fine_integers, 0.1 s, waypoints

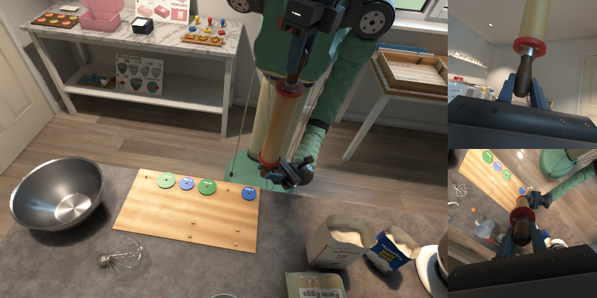R 701 63 563, -1 -1 -100, -93 38 1, 28. L 699 61 202, 63 -56 54, -67 -74 0, 28. Camera 1187 84 824, -63 -20 -75, -37 93 5
70067,6282,56290,17445,-25991,6,2766,69868,6146,20181,11847,-4494,21567,2782

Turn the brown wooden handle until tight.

69946,6303,56360,17326,-26093,-30,37,69796,6086,20229,11930,-4509,21686,0
